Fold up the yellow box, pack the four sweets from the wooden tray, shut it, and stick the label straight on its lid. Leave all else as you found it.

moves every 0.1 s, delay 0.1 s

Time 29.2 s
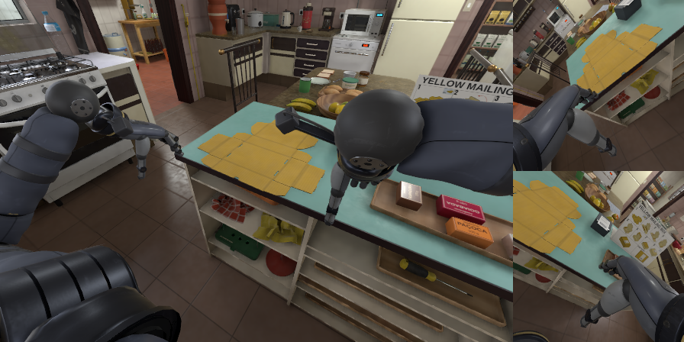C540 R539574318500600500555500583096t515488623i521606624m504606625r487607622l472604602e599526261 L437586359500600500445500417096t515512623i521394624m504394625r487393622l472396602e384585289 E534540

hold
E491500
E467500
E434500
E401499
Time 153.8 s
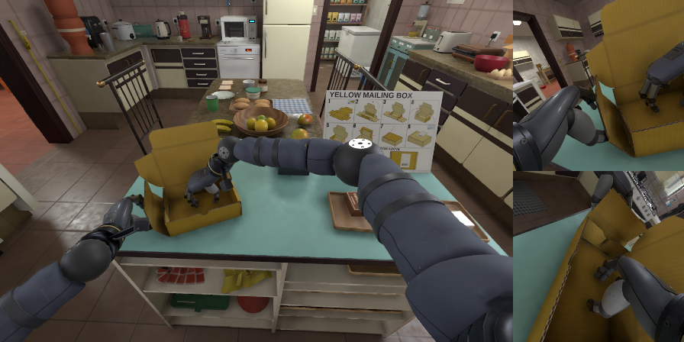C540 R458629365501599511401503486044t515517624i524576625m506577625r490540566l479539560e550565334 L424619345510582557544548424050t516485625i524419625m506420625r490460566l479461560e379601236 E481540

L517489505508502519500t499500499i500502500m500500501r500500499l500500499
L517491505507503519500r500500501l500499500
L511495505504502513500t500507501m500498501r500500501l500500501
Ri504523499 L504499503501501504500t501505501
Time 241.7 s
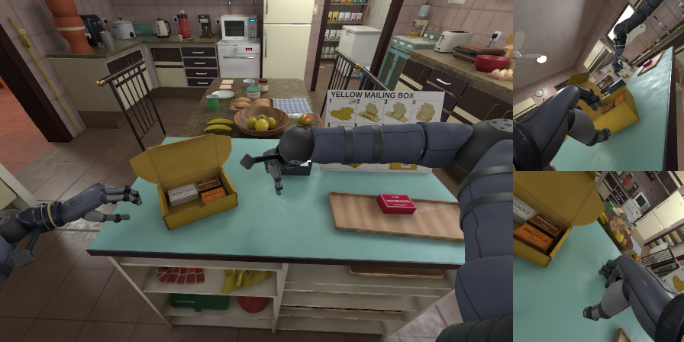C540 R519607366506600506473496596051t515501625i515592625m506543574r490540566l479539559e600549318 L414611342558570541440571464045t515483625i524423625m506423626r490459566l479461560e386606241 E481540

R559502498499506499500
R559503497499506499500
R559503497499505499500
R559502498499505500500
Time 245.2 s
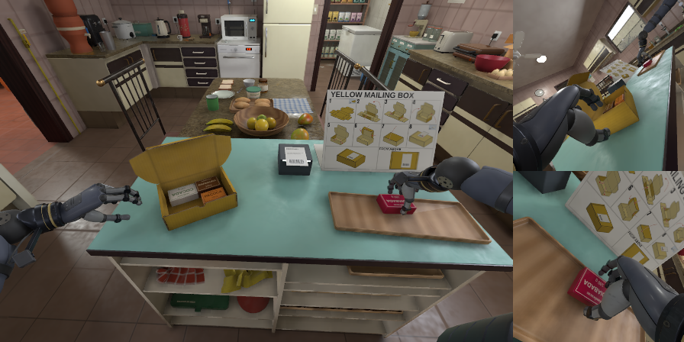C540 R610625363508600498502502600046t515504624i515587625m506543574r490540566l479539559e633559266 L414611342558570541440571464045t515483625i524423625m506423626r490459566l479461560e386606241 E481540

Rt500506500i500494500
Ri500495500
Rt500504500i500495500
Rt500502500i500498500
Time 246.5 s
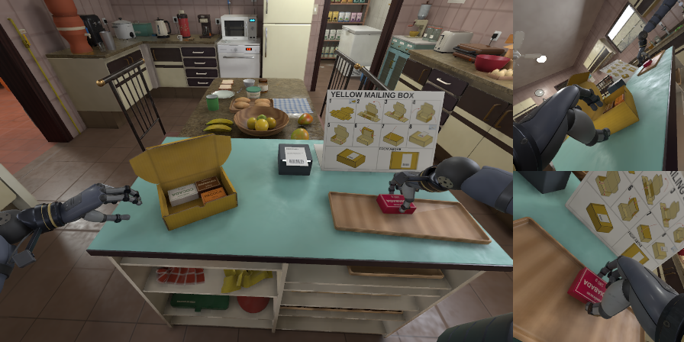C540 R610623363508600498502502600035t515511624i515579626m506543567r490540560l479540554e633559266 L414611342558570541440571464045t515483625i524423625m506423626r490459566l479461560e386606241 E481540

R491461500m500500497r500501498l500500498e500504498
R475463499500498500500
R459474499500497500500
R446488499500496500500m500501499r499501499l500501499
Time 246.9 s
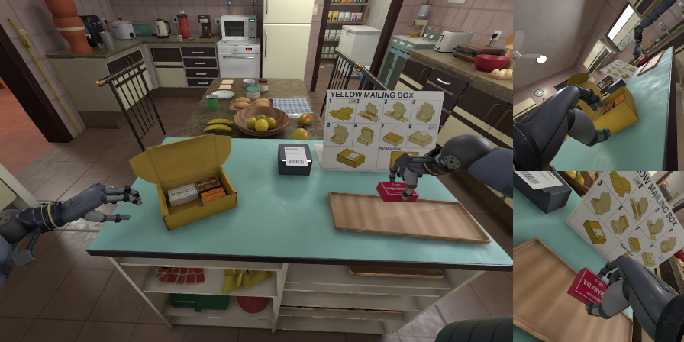C540 R600609363508600499499501600035t515511624i515579626m506543564r490541558l479540552e633559267 L414611342558570541440571464045t515483625i524423625m506423626r490459566l479461560e386606241 E481540

R439496499500495500500
R437498499500494500500
R437498498500494500500m500501499r500501499l500501499
R437499498499495500500
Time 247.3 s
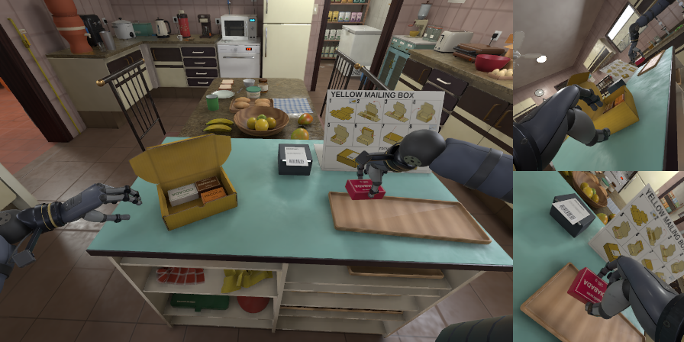C540 R573608362509600500491501600036t515511624i515579626m506545563r490541557l478541552e629556281 L414611342558570541440571464045t515483625i524423625m506423626r490459566l479461560e386606241 E481540

R437499498499495500500
R437498499500495500500e474489544
R438498498500495501500
R438497498500494501500
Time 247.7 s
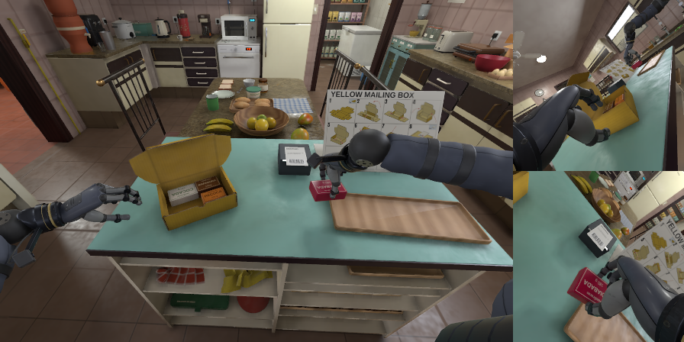C540 R545607361509600500484502599036t516511624i515579626m506545563r490542556l478542551e618552301 L414611342558570541440571464045t515483625i524423625m506423626r490459566l479461560e386606241 E481540

R437498498500494500500
R437497499501495500500e456491541
R438498498500495500500e453492537
R439498498500495500500e452493532
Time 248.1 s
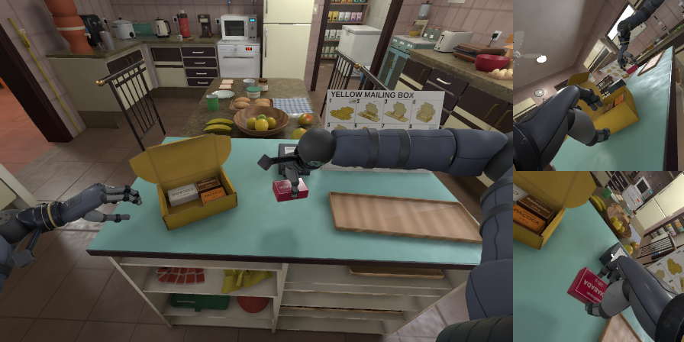C540 R517607360509600500475502597036t516511624i515579626m506545563r490542556l478542551e598549319 L414611342558570541440571464045t515483625i524423625m506423626r490459566l479461560e386606241 E481540

R441498498500495500500e449496528
R442498498500495501500e449497523
R444498498500495501500e451496518
R446498498501495500500
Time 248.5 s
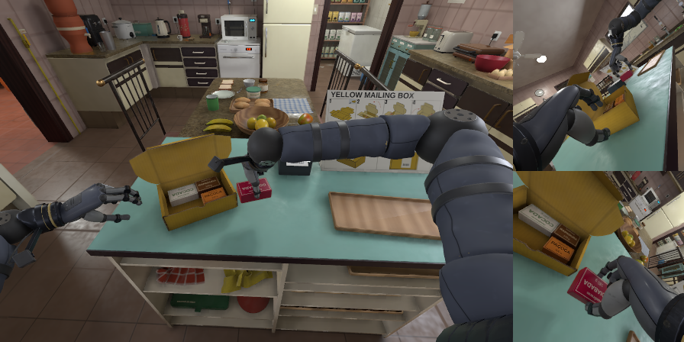C540 R491606359509600501468502595036t516511624i515579626m506545563r490542556l478542551e575547330 L414611342558570541440571464045t515483625i524423625m506423626r490459566l479461560e386606241 E481540

R446497499501496500500
R446498499500496501500
R447498498500495501500e452500504
R448498498500495500500e452500501
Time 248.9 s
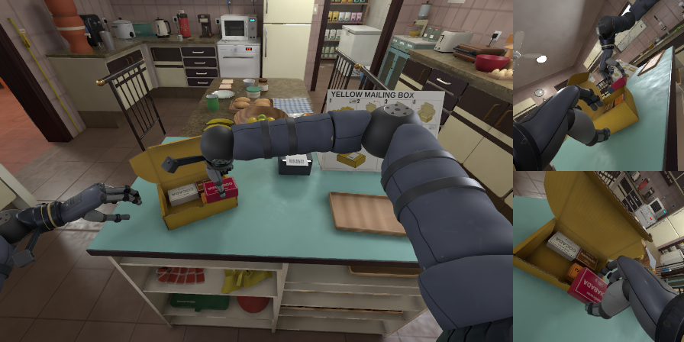C540 R467606359509600501462502592036t516511624i515579626m506545563r490542556l478542551e553547333 L414611342558570541440571464045t515483625i524423625m506423626r490459566l479461560e386606241 E481540

R447498498501496500500e451500497
R447499498501496501500e451502494
R459498499501496501500
R481497499
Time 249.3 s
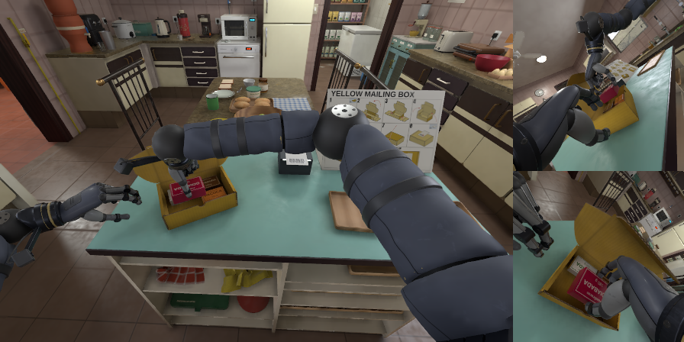C540 R446605358509600502456502590036t516511624i515579626m506545563r490542556l478542551e534547331 L415611342558570541440571464045t515483625i524423625m506423626r490459566l479461560e387606241 E481540

hold
hold
hold
R500500500
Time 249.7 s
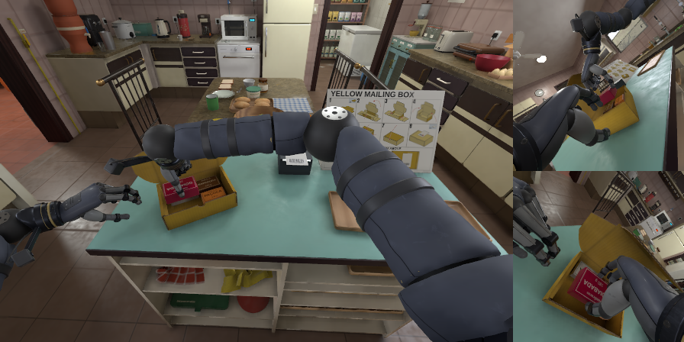C540 R444605358508600503456501590036t516511624i515579626m506545563r490542556l478542551e532548331 L414611342558570541440571464045t515483625i524423625m506423626r490459566l479461560e386606241 E481540

R500502500
R501513501
R501524503
R500527503
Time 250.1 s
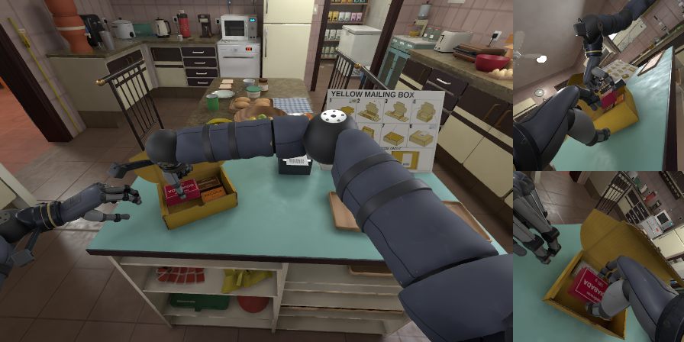C540 R445611359508600503456501590036t516511624i515579626m506545563r490542556l478542551e532551331 L414611342558570541440571464045t515483625i524423625m506423626r490459566l479461560e386606241 E481540

R500524502
R501518500
R501514499e498504500
R500513500500501500500
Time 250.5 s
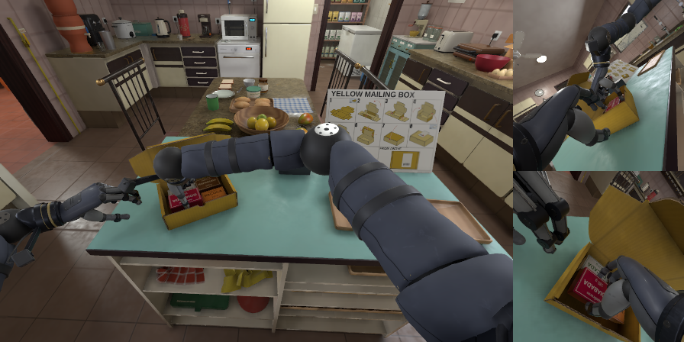C540 R445620359508600503456501590036t516511624i515579626m506545563r490542556l478542551e532556331 L414611342558570541440571464045t515483625i524423625m506423626r490459566l479461560e386606241 E481540

R500512500
R500507500
hold
hold
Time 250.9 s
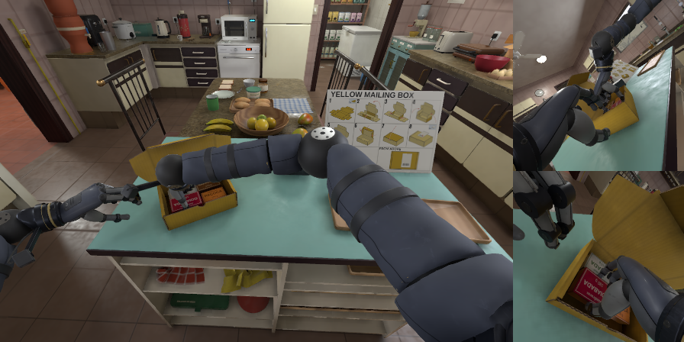C540 R444623360508600503456501590036t516511624i515579625m506545563r490542556l478542551e531557331 L414611342558570541440571464045t515483625i524423625m506423626r490459566l479461560e386606241 E481540

hold
R500504500t500506500i500494500
R500504501t500501500i500501500
R500504502t500499500i500502500
Rt500498500i500504500
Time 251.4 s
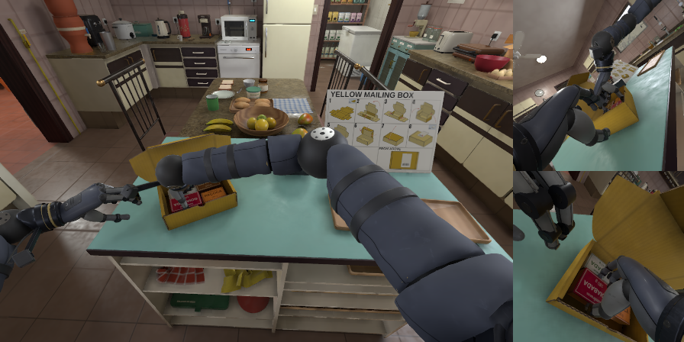C540 R444623360508600504456500590039t516508624i515578625m506545563r490542556l478542551e531557331 L414611342558570541440571464045t515483625i524423625m506423626r490459566l479461560e386606241 E481540

Rt500498500i500505500
hold
Ri501506501
Rt500501500i501507501
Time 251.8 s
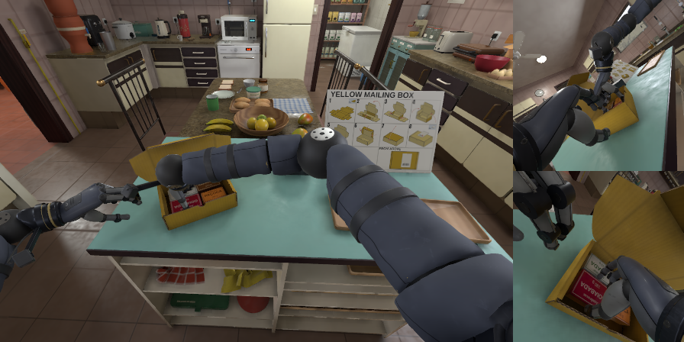C540 R444623360508600503456500590041t516506624i515580626m506545563r490542556l478542551e531557331 L414611342558570541440571464045t515483625i524423625m506423626r490459566l479461560e386606241 E481540

Ri501508501
Ri500508500 Lt500503500i499496501m500504498
Ri500508500 Lt500512501i497486502m499520487
Lt500522500i495477500m499528471
Ri500507500 Lt500525499i494477498m500527458
Ri500506499 Lt500518498i494485497m501514464
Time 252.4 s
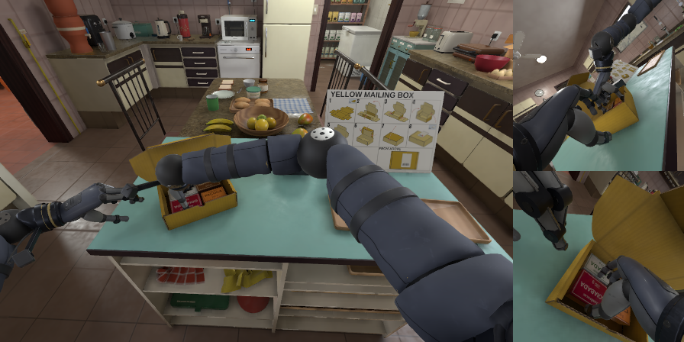C540 R444623360508600503456500590043t516507624i515584626m506545563r490542556l478542551e531557331 L414611342558570541440571464057t515499625i520405626m505448605r490459566l479461560e386606241 E481540

Lm501505479
Lm500501492
Ri501502500 Lm500500497
R501500501 L500496502500498500500t500496501i500504501
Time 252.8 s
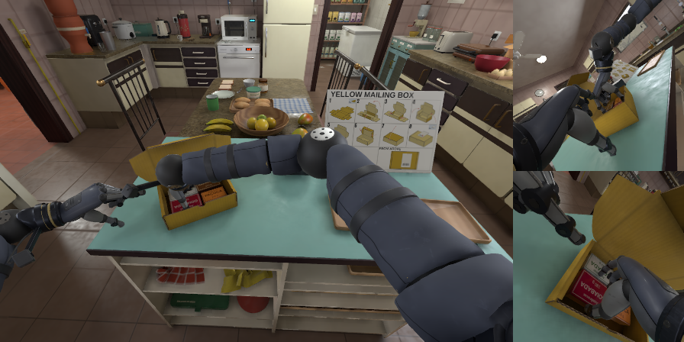C540 R444623360508600503456500590044t516507624i515587625m506545563r490542556l478542551e531558331 L414611342558570541440571464070t515511623i515395624m506457576r490459566l479461560e386606241 E481540

R501487501 L500477511499490502500t500487501i500512501
R501469500i500500501 L499457520497480503500t500485501i500512501
R503454496501498501500t500501500i500498500m500499505r500498503l500500502 L497449524497473504500t500487500i500509499
R508448493503497502500i499497500m500499506r500498506l501498505e517471502 L495453525497471504500t500489500i500509500
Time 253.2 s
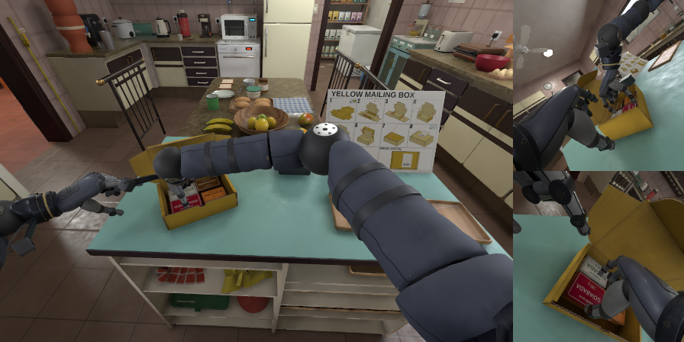C540 R445614360508600503456501590044t516507624i516588626m506545563r490542556l478542551e533552331 L414599348546574549446568449051t515498625i515408626m506456575r490459566l479461560e382600239 E481540

R517449492508494505500m500500506r500500505l501497505e531471503 L492465524498471503500t500489500i500512500
R524453494514490509500m500500506r500500503l501498505e546476503 L489478524498472503500t500494500i500506500
R530460499514489510500m500500505r500500502l500500503 L489489524498474504500t500496500i500504500e494483509
R534464506512491508500m500499504r500500502l500500502 L490498525498475504500t500496500i500505500m500500499e505496516
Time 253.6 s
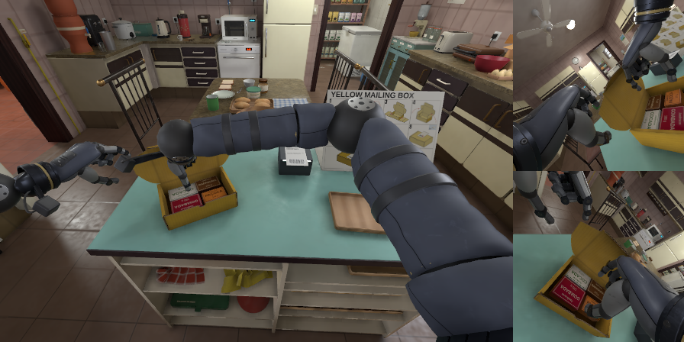C540 R452592358497598519447482583042t516508624i515585625m506544571r490541562l479539557e552541332 L408586360519578560469563428035t515488624i515418625m506456575r490459566l479461560e377590242 E481540

R536468512510492506500r500500502l500500502 L490505526498474504500t501482497i501519497m500500497r500500498l500500498e517511523
R540470520509493506500m500500501r500500502 L491511528498473504500t500495499i500506499m500500499r500501500l500500499
R543474527507494505500r500500502 L492513527498475503500t500503500i499496500m500500501l500501500
R540481532507495505500r500500502 L496509516499485502500r500500501l500500501
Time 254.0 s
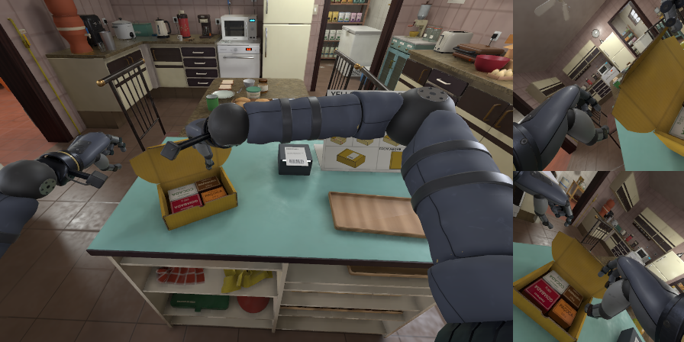C540 R469578365484593533440464572041t515508624i515585625m506544574r490540564l478539559e576540329 L403589371492580560495559420020t515478623i516429624m506456573r490460565l479461559e386597254 E481540

R532489536507496505500
R521499537507497504500e521509493 Li500498500
R511507536506497503500
R505513534505498502500
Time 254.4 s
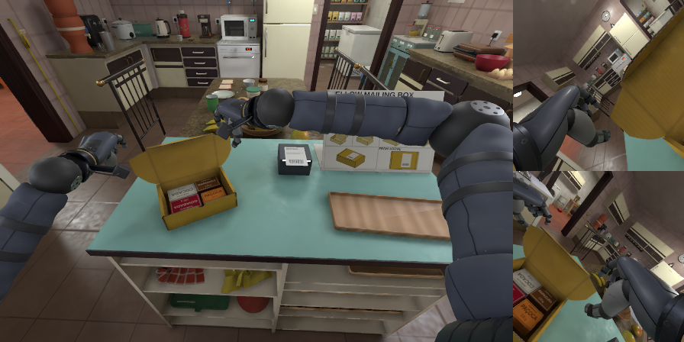C540 R480575381475588541439453564041t515508624i515585625m506544574r490540566l478539559e586544326 L402590373485580558501559419031t515485624i515421625m506456574r490460566l478461559e388598255 E481540

R502516533505499502500
R498517530504500502500
R496517528504499502500 L500500500
R495517527504498502500
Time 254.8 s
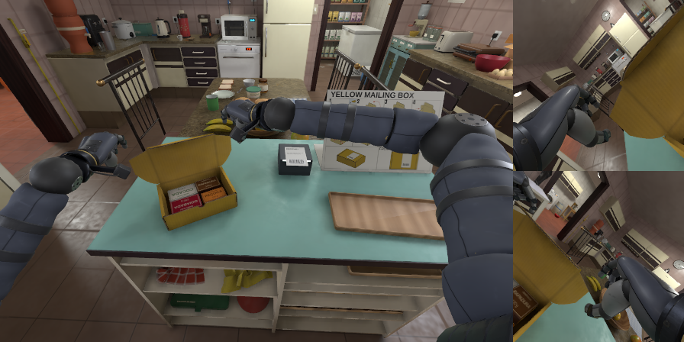C540 R480581396472585546439448560041t515508624i515585625m506544574r490540566l478539559e582551328 L402590373485580558501559419032t515485624i515421625m506456574r490460566l478461559e388598255 E481540

R497518528504498502500
R497518528504498503500e486513506
R497516525504498502500
R498509514
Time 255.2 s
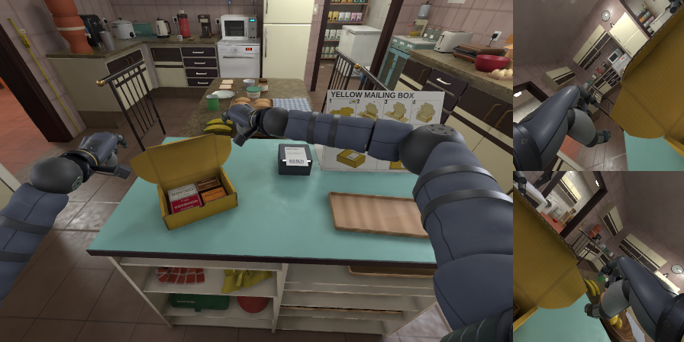C540 R478589408468581549439442555041t515508624i515585625m506544574r490540566l478539559e576556330 L402590373485580558501559419032t515485624i515421625m506456574r490460566l478461559e388598255 E481540

R499503504
R500499500500500501500
hold
hold
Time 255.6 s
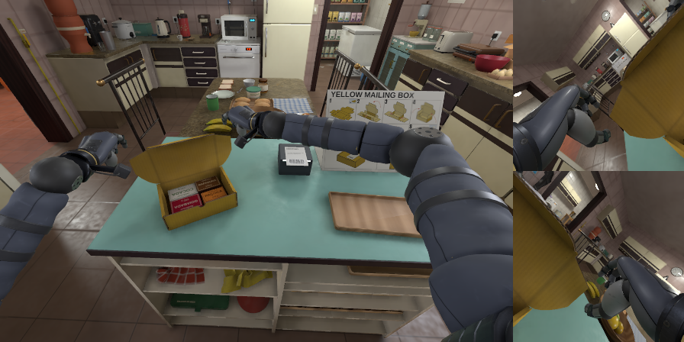C540 R478590411467580550439441553041t515508624i515585625m506544574r490540566l478539559e575557330 L402590373485580558501559419032t515485624i515421625m506456574r490460566l478461559e388598255 E481540

hold
hold
Re500504500
Re500511500
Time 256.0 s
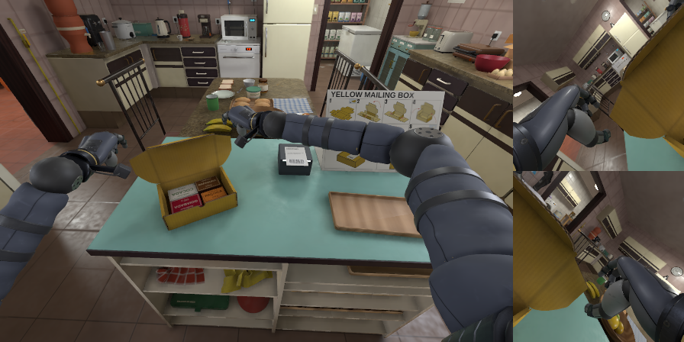C540 R478590411467580550439441553041t515508624i515585625m506544574r490540566l478539559e576558330 L402590373485580558501559419032t515485624i515421625m506456574r490460566l478461559e388598255 E481540

Re501516499
Re500517499
Re500517498
hold
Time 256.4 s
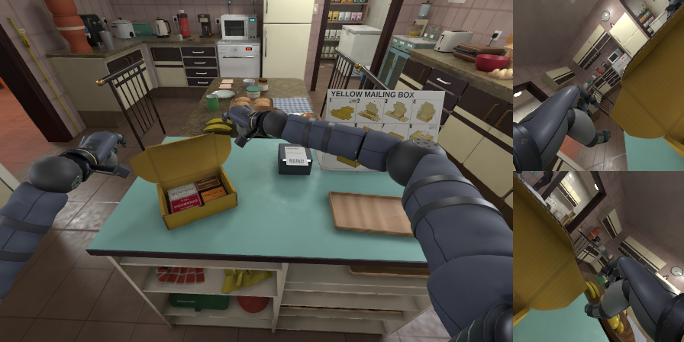C540 R478590411467580550439441553041t515508624i515585625m506544574r490540566l478539559e576565329 L402590373485580558501559419032t515485624i515421625m506456574r490460566l478461559e388598255 E481540

Re500507499
hold
hold
hold
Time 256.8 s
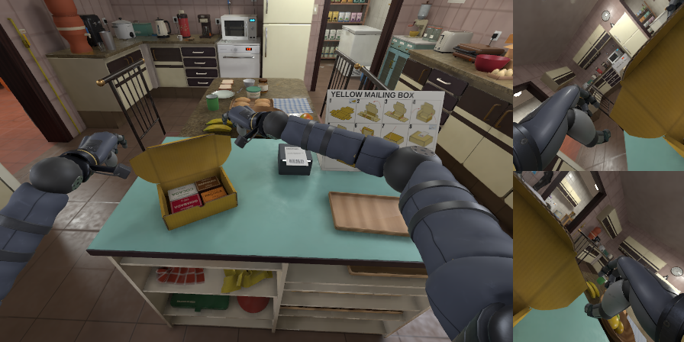C540 R478590411467580550439441553041t515508624i515585625m506544574r490540566l478539559e576566329 L402590373485580558501559419032t515485624i515421625m506456574r490460566l478461559e388598255 E481540

R499499499i500499500 L502500500
R492500495500498500500t499505500i500495500 L509500503500499500500
R485500490499496501500 L517500505
R487501485499496501500i500495500 L520501500
